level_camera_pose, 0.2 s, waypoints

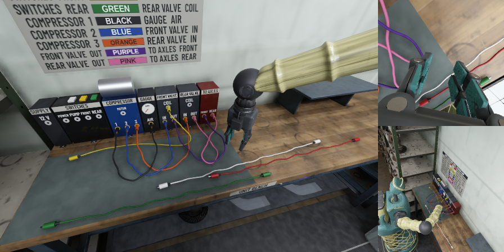R 180 415 434, 5 100 7, 80 0 -60, 43. Head -4 39. Camera 499, 0 62 78, 100 0 0
R545604359505600507580500440043 E500500

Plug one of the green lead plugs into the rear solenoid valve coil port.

R557605339507600504548501412054
